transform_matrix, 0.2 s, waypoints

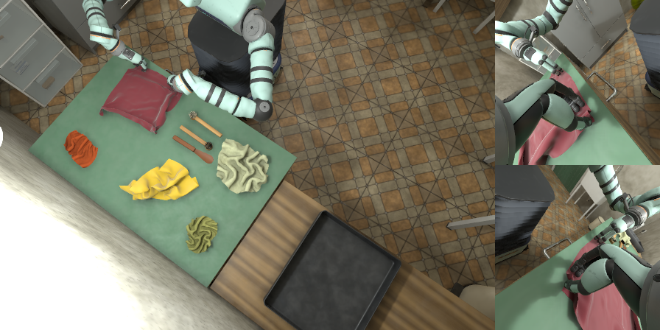R 503 -140 13, 0 -1 -100, -17 98 -1, 16, tips 13 23 105, 17 52 105, 4 52 105. L 492 55 13, 0 -1 -100, 0 100 -1, 21, tips 12 -19 105, 18 -53 106, 3 -52 105. Base. Camera 847 667 1245, -20 -15 -97, -57 82 -1
right matrix: -0.985 -0.174 0.000 0.503 -0.174 0.985 -0.006 -0.140 0.001 -0.006 -1.000 0.013; gripper: 0.016; thumb: 0.013 0.023 0.105; index: 0.017 0.052 0.105; middle: 0.004 0.052 0.105
left matrix: -1.000 -0.004 0.000 0.492 -0.004 1.000 -0.006 0.055 0.000 -0.006 -1.000 0.013; gripper: 0.021; thumb: 0.012 -0.019 0.105; index: 0.018 -0.053 0.106; middle: 0.003 -0.052 0.105
base: 0.000 0.000 0.000

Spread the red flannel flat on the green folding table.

right matrix: -0.985 -0.174 -0.001 0.504 -0.174 0.985 -0.006 -0.137 0.002 -0.006 -1.000 0.011; gripper: 0.002; thumb: 0.013 0.029 0.105; index: 0.017 0.045 0.105; middle: 0.004 0.044 0.105
left matrix: -1.000 -0.010 -0.002 0.492 -0.010 1.000 -0.012 0.054 0.002 -0.012 -1.000 0.011; gripper: 0.001; thumb: 0.012 -0.030 0.104; index: 0.018 -0.042 0.105; middle: 0.003 -0.043 0.105
